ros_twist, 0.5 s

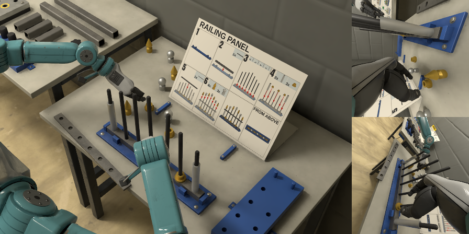R 454 -242 172, 23 -14 -96, 50 86 -1, 22, tips 15 21 124, 15 73 125, 6 43 74. L 675 70 80, 61 -11 -78, 17 99 0, 21, tips 15 -21 124, 15 -72 126, 6 -43 74. Base. Camera -44 -760 1117, 51 47 -73, 67 -74 0

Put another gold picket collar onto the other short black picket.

right_twist: {linear: {x: 0.000, y: 0.000, z: 0.000}, angular: {x: 0.00, y: 0.00, z: 0.00}}
right_gripper: {position: 0.022}
right_thumb: {thumb_x: 0.000, thumb_y: 0.000, thumb_z: 0.000}
right_index: {index_x: 0.000, index_y: 0.000, index_z: 0.000}
right_middle: {middle_x: 0.000, middle_y: 0.000, middle_z: 0.000}
left_twist: {linear: {x: 0.042, y: -0.030, z: -0.057}, angular: {x: -0.06, y: -0.24, z: -0.27}}
left_gripper: {position: 0.021}
left_thumb: {thumb_x: 0.000, thumb_y: 0.000, thumb_z: 0.000}
left_index: {index_x: 0.000, index_y: 0.000, index_z: 0.000}
left_middle: {middle_x: 0.000, middle_y: 0.000, middle_z: 0.000}
cmd_vel: {linear: {x: 0.000, y: 0.000}, angular: {z: 0.000}}
